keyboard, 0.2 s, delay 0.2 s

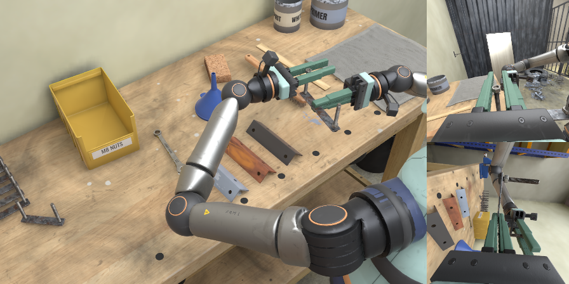R 210 770 862, -92 -1 -39, 1 -100 0, 2. L 230 702 918, 92 -1 39, 39 1 -92, 19. Camera 959, -3 71 70, 100 4 0

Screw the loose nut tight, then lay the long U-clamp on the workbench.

R> x2 L> a19 f1 s1 x1
